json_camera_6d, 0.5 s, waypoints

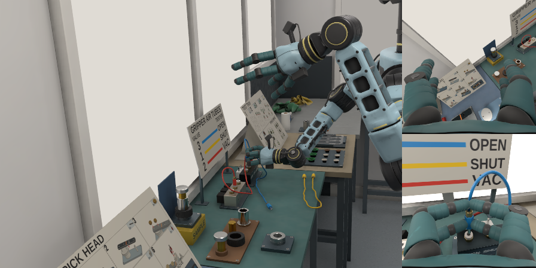R 181 86 1888, -87 -3 50, 49 -26 83, 0, tips 19 -5 109, 19 7 110, -19 10 108, -19 -10 108. L 130 -123 1049, -69 37 62, 71 18 68, 112, tips 19 66 131, 19 -66 131, -19 -66 131, -19 66 131. Base. Camera 737, -7 -96 -27
{"right": {"position": [0.181, 0.086, 1.888], "rotation": [-0.111, -0.964, -0.242, 0.487, -0.264, 0.832], "gripper": 0.000, "thumb": [0.019, -0.005, 0.109], "index": [0.019, 0.007, 0.110], "middle": [-0.019, 0.010, 0.108], "ring": [-0.019, -0.010, 0.108]}, "left": {"position": [0.130, -0.123, 1.049], "rotation": [-0.140, -0.911, 0.388, 0.709, 0.181, 0.682], "gripper": 0.112, "thumb": [0.019, 0.066, 0.131], "index": [0.019, -0.066, 0.131], "middle": [-0.019, -0.066, 0.131], "ring": [-0.019, 0.066, 0.131]}, "base": [0.000, 0.000, 0.000]}

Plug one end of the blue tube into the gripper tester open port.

{"right": {"position": [0.178, 0.093, 1.891], "rotation": [-0.104, -0.961, -0.256, 0.476, -0.274, 0.836], "gripper": 0.000, "thumb": [0.019, 0.003, 0.102], "index": [0.019, -0.007, 0.099], "middle": [-0.019, 0.000, 0.100], "ring": [-0.019, 0.001, 0.100]}, "left": {"position": [0.130, -0.123, 1.049], "rotation": [-0.139, -0.911, 0.388, 0.708, 0.182, 0.682], "gripper": 0.112, "thumb": [0.019, 0.066, 0.131], "index": [0.019, -0.066, 0.131], "middle": [-0.019, -0.066, 0.131], "ring": [-0.019, 0.066, 0.131]}, "base": [0.000, 0.000, 0.000]}
